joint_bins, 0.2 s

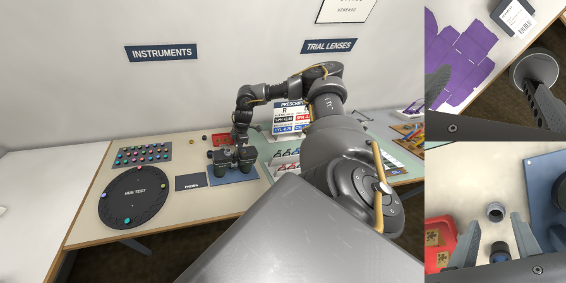R joints 108 65 -128 106 -68 1 -112, 437 -486 914, 0 0 -100, -88 48 0, 40. L joints -3 142 2 102 -73 50 112, 372 529 1269, 0 0 -100, 0 -100 0, 110. Torso joints 765. Base. Head -39 44. Camera 114 -52 1464, 56 -45 -70, -63 -78 0

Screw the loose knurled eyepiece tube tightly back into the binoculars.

113 129 139 124 129 123 125 92 128 128 128 128 128 128 128 255 128 128 128 128 128 128
